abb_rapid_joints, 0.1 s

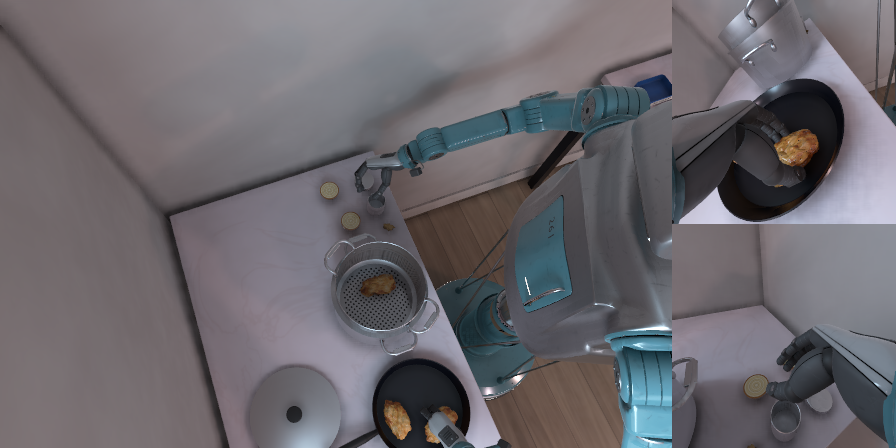R joints 2 36 -21 97 25 -34 64, 472 -253 133, 26 56 -79, 91 -42 0, 30, tips 15 24 125, 21 69 125, 4 69 125. L joints -19 52 -21 90 94 -30 -63, 251 327 20, -7 -12 -99, -74 67 -3, 49, tips 15 -12 124, 21 -76 125, 4 -74 125. Torso joints 480. Base. Camera 513 338 1380, 3 -36 -93, -100 -8 0
T_ROB_R: MoveAbsJ [2.3,35.8,-20.6,96.6,24.7,-33.9,63.9], vmax, fine, tool0;
T_ROB_R: g_MoveTo 30.2;
T_ROB_R: Set_thumb [15.0,23.8,124.8];
T_ROB_R: Set_index [20.7,69.3,125.2];
T_ROB_R: Set_middle [4.4,68.8,125.1];
T_ROB_L: MoveAbsJ [-19.1,51.7,-20.5,90.0,94.0,-29.8,-63.4], vmax, fine, tool0;
T_ROB_L: g_MoveTo 48.7;
T_ROB_L: Set_thumb [14.9,-11.6,124.0];
T_ROB_L: Set_index [21.1,-76.1,125.4];
T_ROB_L: Set_middle [4.2,-74.5,125.2];
Set_torso [479.7];
Set_base [0.0,0.0,0.0];

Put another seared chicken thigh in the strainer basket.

T_ROB_R: MoveAbsJ [2.3,35.8,-20.6,96.6,24.5,-33.9,63.9], vmax, fine, tool0;
T_ROB_R: g_MoveTo 30.4;
T_ROB_R: Set_thumb [14.9,23.2,124.7];
T_ROB_R: Set_middle [4.4,68.9,125.2];
T_ROB_L: MoveAbsJ [-19.1,51.3,-20.4,89.5,94.7,-30.0,-64.3], vmax, fine, tool0;
T_ROB_L: g_MoveTo 32.5;
T_ROB_L: Set_thumb [15.9,-23.8,123.0];
T_ROB_L: Set_index [21.0,-68.1,124.6];
T_ROB_L: Set_middle [4.2,-70.2,124.2];
Set_base [-0.1,-0.1,0.0];
